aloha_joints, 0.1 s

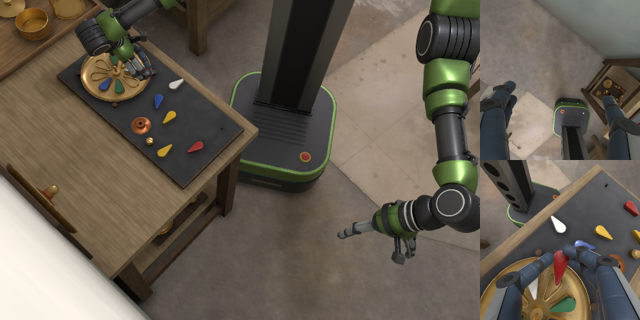R joints 51 10 61 -22 -104 -81, 276 -455 97, -2 51 -86, 94 31 16, 16, tips 0 -18 145, 12 13 145, -12 19 147. L joints 7 39 52 41 -91 81, 712 219 292, 9 0 -100, 0 -100 0, 126, tips 0 75 145, 12 -74 147, -12 -74 147. Torso joints 829. Base. Camera 1035 -88 1264, -42 -2 -91, -21 98 7
[0.129, 0.673, 0.908, 0.709, -1.590, 1.418, 1.00, 0.000, 0.075, 0.145, 0.012, -0.074, 0.147, -0.012, -0.074, 0.147, 0.892, 0.169, 1.057, -0.380, -1.811, -1.415, 0.13, 0.000, -0.018, 0.145, 0.012, 0.013, 0.145, -0.012, 0.019, 0.147, 0.829, 0.000, 0.000, 0.000]

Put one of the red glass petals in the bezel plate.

[0.129, 0.673, 0.908, 0.709, -1.589, 1.418, 1.00, 0.000, 0.075, 0.145, 0.012, -0.074, 0.147, -0.012, -0.074, 0.147, 1.037, 0.189, 1.033, -0.224, -1.883, -1.177, 0.01, 0.000, -0.015, 0.145, 0.012, 0.013, 0.145, -0.012, 0.011, 0.145, 0.829, 0.000, 0.000, 0.000]
